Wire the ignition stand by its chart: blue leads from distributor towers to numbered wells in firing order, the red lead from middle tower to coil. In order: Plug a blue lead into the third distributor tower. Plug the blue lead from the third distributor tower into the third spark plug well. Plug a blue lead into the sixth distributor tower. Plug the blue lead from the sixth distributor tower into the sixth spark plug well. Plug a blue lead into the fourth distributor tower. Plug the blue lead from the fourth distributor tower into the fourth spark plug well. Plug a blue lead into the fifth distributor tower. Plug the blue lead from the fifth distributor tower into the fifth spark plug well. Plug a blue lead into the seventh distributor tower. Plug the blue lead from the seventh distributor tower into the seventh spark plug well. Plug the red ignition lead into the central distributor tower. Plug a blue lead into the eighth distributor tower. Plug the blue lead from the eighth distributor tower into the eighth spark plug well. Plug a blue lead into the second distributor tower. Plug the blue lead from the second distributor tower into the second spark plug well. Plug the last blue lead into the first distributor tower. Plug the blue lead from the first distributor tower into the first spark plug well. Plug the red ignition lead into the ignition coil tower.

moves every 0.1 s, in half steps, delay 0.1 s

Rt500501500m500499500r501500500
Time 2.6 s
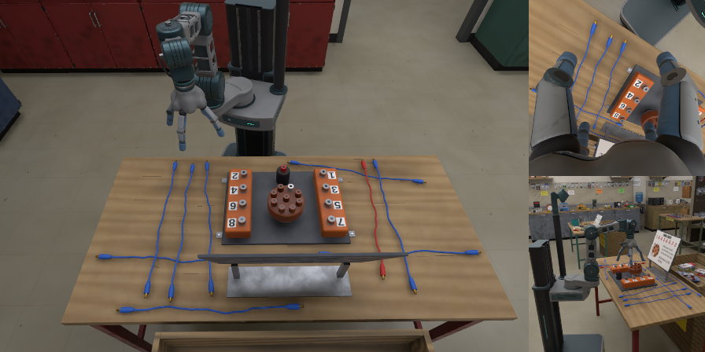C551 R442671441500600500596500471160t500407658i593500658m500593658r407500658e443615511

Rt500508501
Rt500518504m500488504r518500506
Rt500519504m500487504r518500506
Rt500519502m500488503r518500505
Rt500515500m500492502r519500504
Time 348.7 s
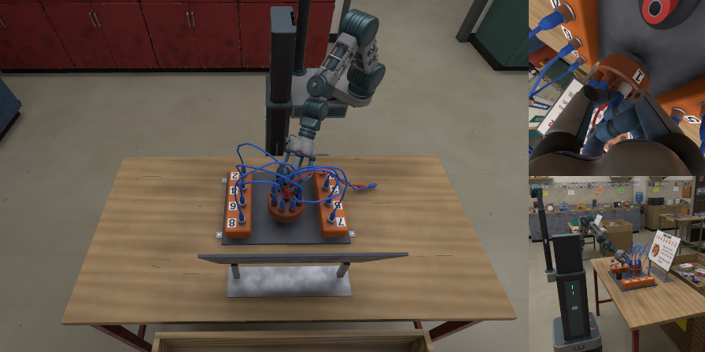C551 R524711414469566432592504462009t500488658i485500630m500517657r523500597e576616496

R501506501
R501498501
R501496501
hold
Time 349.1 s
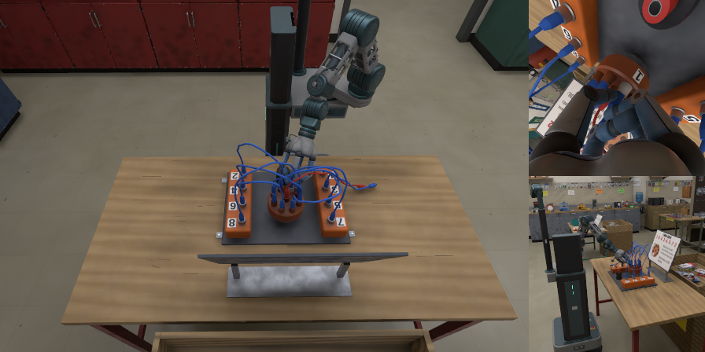C551 R524710414469567432592503462009t500488658i485500630m500517657r523500597e577616496

hold
Rt500490498m500504500
Rm500506500
Rt500490498m500507499
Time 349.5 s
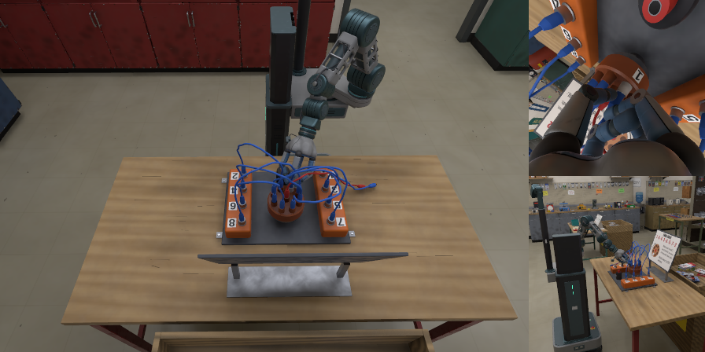C551 R524710414470567433592503462013t500485657i485500630m500518657r523500597e577615496

Rt500487499m500505500
Rt500491501m500500501
Rt500496502m500497501
hold
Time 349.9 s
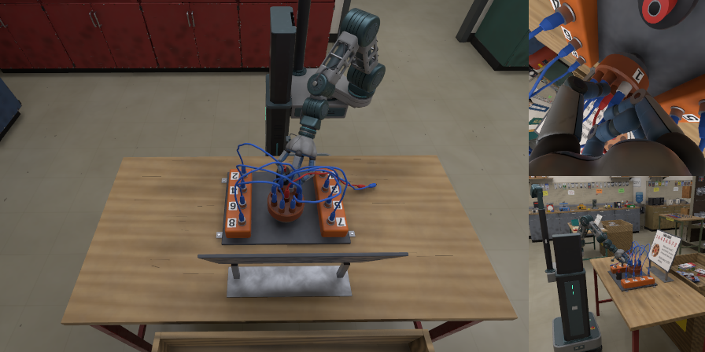C551 R524710415469567433592504462032t500471656i485500630m500523657r523500597e577615496

Rt500502501
Rt500502500
Rt500503500
hold
Rt500501500
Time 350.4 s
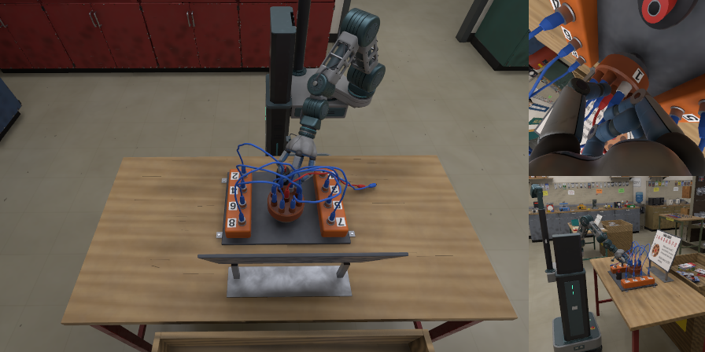C551 R524710414469567433592504462026t500474658i485500630m500520657r523500597e577615496

Rt500499500
R501500504
R504498510
R509494520
R513490530
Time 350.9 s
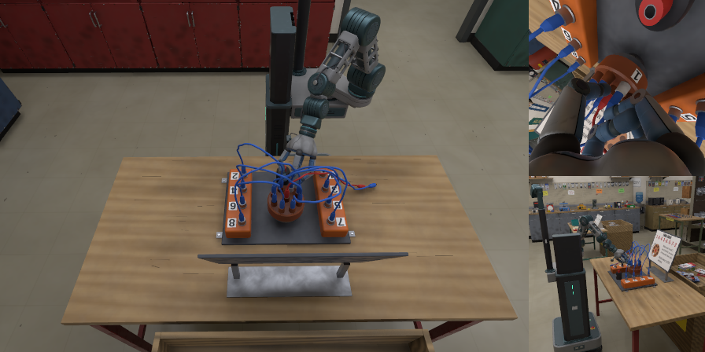C551 R525710416469567433592503462027t500474658i485500630m500520657r523500597e577615497

R519486544
R522482555
R537490556503502497500
R558510549508506491500
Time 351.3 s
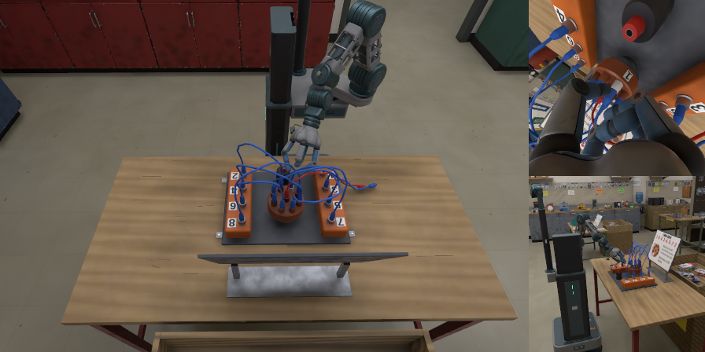C551 R529707426469567433592504461027t500474658i485500630m500520657r523500597e582612504

R580526536518510484500
R594528522531516477500
R598526509538522473500
R598522500541528473500
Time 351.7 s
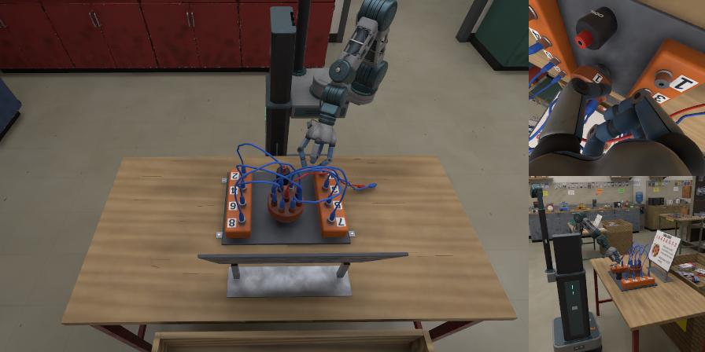C551 R546712432474580447589498454027t500474658i485500630m500520657r523500597e592609509

R598522495541530473500
R600524495537532474500
R602526496535532473500
R600526498535530470500
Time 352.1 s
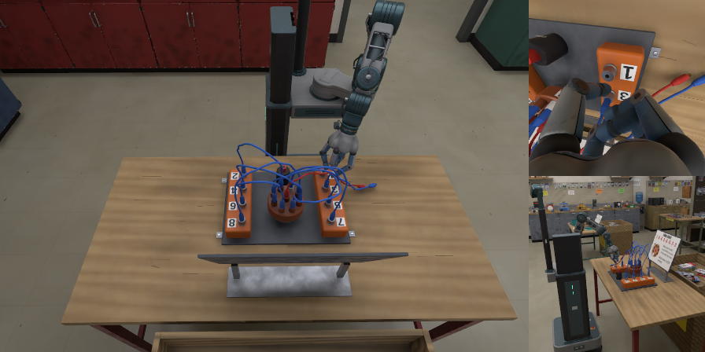C551 R567717432483595475576496435027t500474658i485500630m500520657r523500597e599611503

R596528496536528469500
R593530493539528469500
R593534491538524470500
R593540488534520474500
